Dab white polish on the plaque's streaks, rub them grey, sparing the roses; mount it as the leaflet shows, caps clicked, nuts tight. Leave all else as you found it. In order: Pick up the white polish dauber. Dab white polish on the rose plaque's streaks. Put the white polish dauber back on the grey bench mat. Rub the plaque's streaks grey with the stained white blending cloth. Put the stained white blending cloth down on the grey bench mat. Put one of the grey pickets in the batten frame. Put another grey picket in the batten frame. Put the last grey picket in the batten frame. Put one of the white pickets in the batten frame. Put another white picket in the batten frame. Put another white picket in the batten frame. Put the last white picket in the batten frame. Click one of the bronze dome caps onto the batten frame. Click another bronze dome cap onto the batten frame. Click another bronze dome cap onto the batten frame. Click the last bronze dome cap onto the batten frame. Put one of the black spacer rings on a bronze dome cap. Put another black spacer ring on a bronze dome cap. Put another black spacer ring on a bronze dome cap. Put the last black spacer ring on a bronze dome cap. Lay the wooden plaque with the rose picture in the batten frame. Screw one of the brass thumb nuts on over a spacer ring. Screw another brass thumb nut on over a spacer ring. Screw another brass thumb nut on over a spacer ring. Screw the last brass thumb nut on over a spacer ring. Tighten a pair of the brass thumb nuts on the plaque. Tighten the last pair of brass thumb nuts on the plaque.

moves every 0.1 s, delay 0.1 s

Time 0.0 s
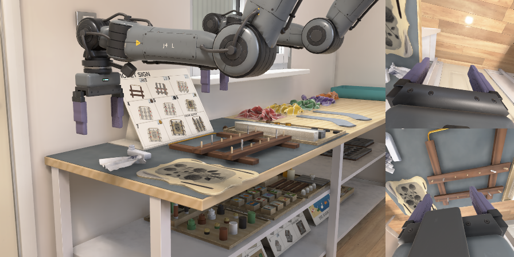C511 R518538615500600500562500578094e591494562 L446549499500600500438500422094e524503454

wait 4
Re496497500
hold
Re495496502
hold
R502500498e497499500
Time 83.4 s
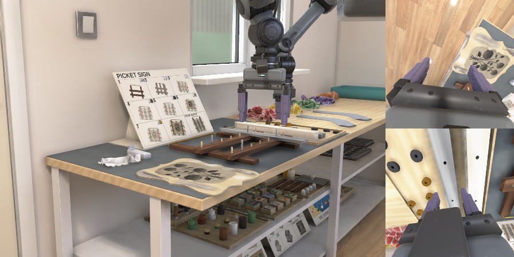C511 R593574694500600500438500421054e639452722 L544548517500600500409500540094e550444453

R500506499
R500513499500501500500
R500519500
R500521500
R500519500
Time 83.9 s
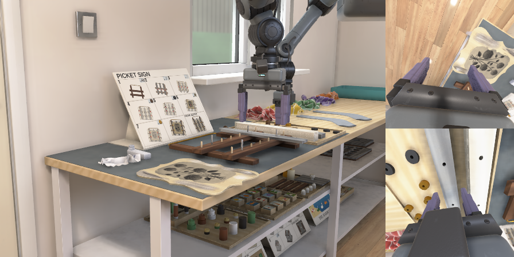C511 R593580693500600500437500422054e636454721 L544548517500600500409500540094e550444453

R500515500
R500509500
R500504500
hold
hold
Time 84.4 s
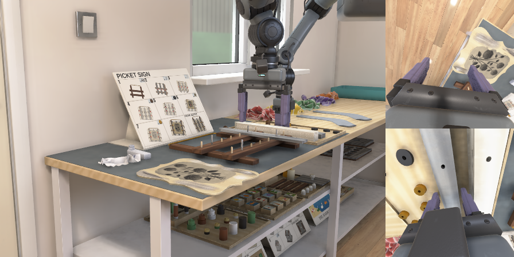C511 R593586693500600500438500422054e632458721 L544548517500600500409500540094e550444453

R500500500500500500476
hold
hold
hold
hold
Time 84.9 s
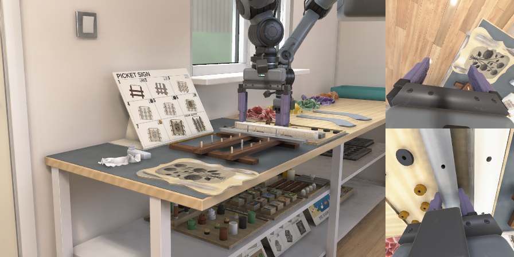C511 R593586693500600500438500422042e632458721 L544548517500600500409500540094e550444453

hold
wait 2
R500493500
R500484500
R499473498
R495465493
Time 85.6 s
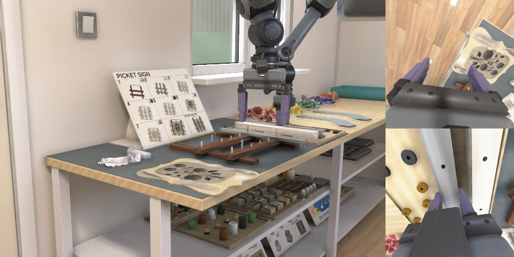C511 R593581693500600500438500422042e634456721 L544548517500600500409500540094e550444453

R485465479e498491502
R475470465e474498500
R468478455
R466484450
R465489448
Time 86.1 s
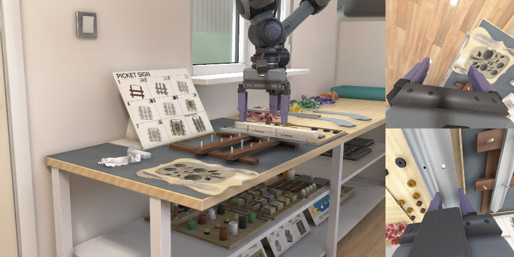C511 R581565677500600500437500422042e627453721 L544548517500600500409500540094e550444453

R464492447500501500500
R464496447e435511475
R464498447e436508469
R464501447
R465503448
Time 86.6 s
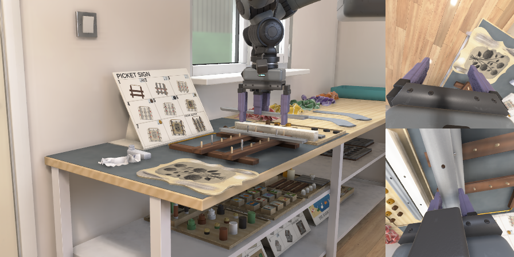C511 R562562647500600500437500423042e592460709 L544548517500600500409500540094e550444453

R466507449499500500500
R469511453
R475514463
R483517474
R491518487
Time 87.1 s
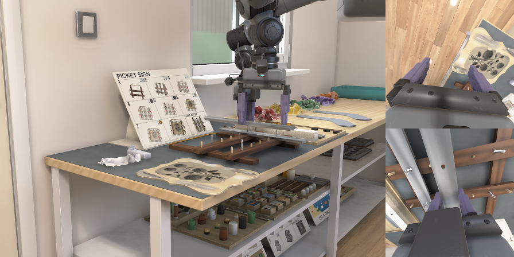C511 R546568623501600500437500423042e570467687 L544548517500600500409500540094e550444453

R497518496
R500514501
R500509501
R500506501e499500498
R500504500
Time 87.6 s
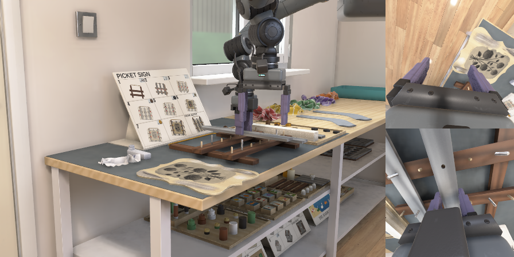C511 R544576621500600499437500423042e568472682 L544548517500600500409500540094e550444453

R499502500
R500502500
hold
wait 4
R500501501
R500503501
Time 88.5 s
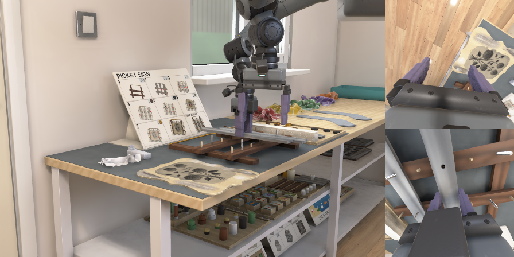C511 R544577621500600499437500423042e568472681 L544548517500600500409500540094e550444453

R500505500
R500505499
R500504500
R500504500
R500505500
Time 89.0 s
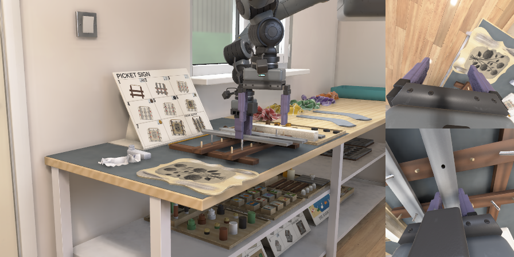C511 R544579621500600499437500423042e568474681 L544548517500600500409500540094e550444453

R501505500
R501505500
R500505500
hold
R500500500
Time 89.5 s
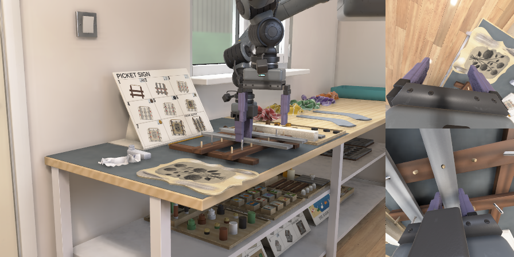C511 R544582621500600500437500423042e569475680 L544548517500600500409500540094e550444453

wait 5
R500500500500500500510
R499500500500500500504
hold
hold
hold
hold
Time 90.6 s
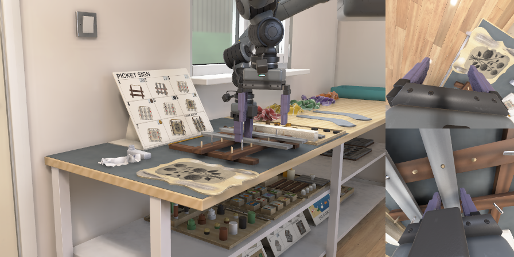C511 R544582621500600500437500423046e569475680 L544548517500600500409500540094e550444453

hold
hold
R501493500
R501485501500500500508
R502478505
R507476510
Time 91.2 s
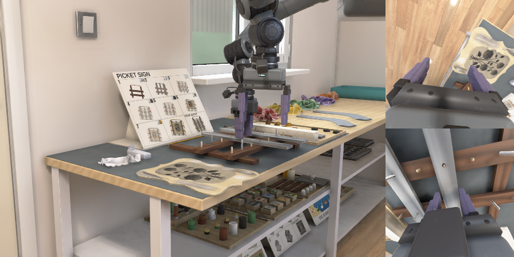C511 R544577621500600499437500423046e569473681 L544548517500600500409500540094e550444453

R515479523
R525483536
R531487545
R534491550
R535494551e547484540
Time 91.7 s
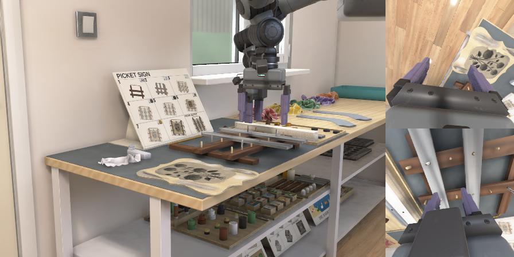C511 R556567639500600499437500423054e579466698 L544548517500600500409500540094e550444452

R536496552e551482536
R535498552501500500500
R536499552
R536501551500499500500
R535503551
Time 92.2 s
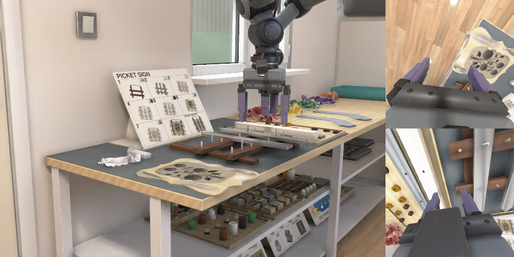C511 R576566668500600500437500422054e609457717 L544548517500600500409500540094e550444452

R534505549
R532506545
R525508536
R517511525
R508514513
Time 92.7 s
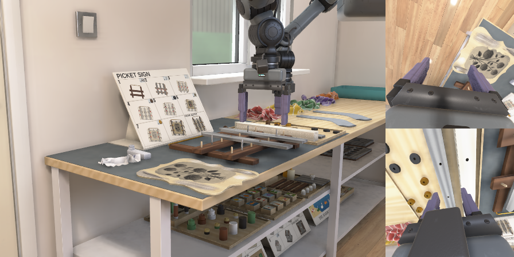C511 R592569691500600500437500422054e639451722 L544548517500600500409500540094e550444452

R502514505
R500509501
hold
hold
hold
R500505499
